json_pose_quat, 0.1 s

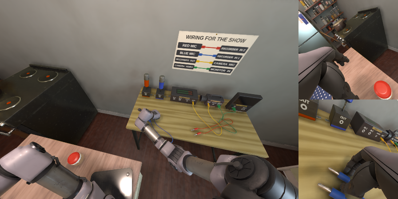R 510 -406 15, 7 -1 -100, -7 -100 0, 26, tips 15 26 125, 22 67 126, 5 67 125, -11 40 66, -27 37 60. L 586 204 310, 9 -4 -100, -93 -36 -7, 96, tips 15 12 123, 26 -105 124, 5 -106 125, -16 -106 122, -40 -102 103. Base. Head -46 49. Camera 215 -56 780, 46 -47 -75, -72 -70 0
{"right": {"position": [0.510, -0.406, 0.015], "rotation": [0.001, 0.999, -0.033, 0.036], "gripper": 0.026, "thumb": [0.015, 0.026, 0.125], "index": [0.022, 0.067, 0.126], "middle": [0.005, 0.067, 0.125], "ring": [-0.011, 0.040, 0.066], "little": [-0.027, 0.037, 0.060]}, "left": {"position": [0.586, 0.204, 0.310], "rotation": [0.008, -0.822, 0.567, -0.048], "gripper": 0.096, "thumb": [0.015, 0.012, 0.123], "index": [0.026, -0.105, 0.124], "middle": [0.005, -0.106, 0.125], "ring": [-0.016, -0.106, 0.122], "little": [-0.040, -0.102, 0.103]}, "base": [0.000, 0.000, 0.000], "head": [-0.797, 0.852]}

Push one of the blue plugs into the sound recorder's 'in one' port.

{"right": {"position": [0.510, -0.406, 0.012], "gripper": 0.024, "thumb": [0.015, 0.029, 0.125], "index": [0.022, 0.065, 0.126], "middle": [0.005, 0.066, 0.125], "ring": [-0.011, 0.040, 0.067]}}
